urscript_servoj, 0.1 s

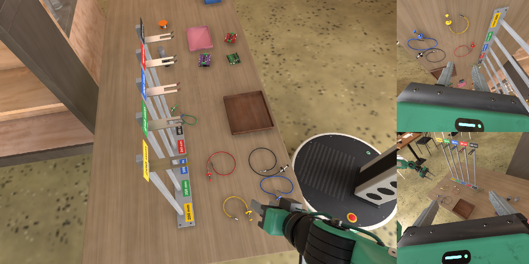R joints 83 31 -34 100 -80 84 -5, 572 -74 628, 21 83 -52, 97 -25 -1, 110. L joints 60 116 -87 119 -61 31 94, 377 564 215, 53 -28 -80, 81 43 39, 41. Torso joints 694. Camera 416 732 829, 30 -39 -87, -87 -49 -8
servoj([1.4425, 0.5434, -0.5972, 1.7414, -1.3887, 1.4680, -0.0939]) # right
rq_move(0) # right
servoj([1.0481, 2.0235, -1.5207, 2.0693, -1.0661, 0.5493, 1.6386]) # left
rq_move(160) # left
set_torso([0.694])

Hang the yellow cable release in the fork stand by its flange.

servoj([0.9925, 1.9592, -1.5157, 2.0120, -1.0335, 0.5723, 1.7461]) # left
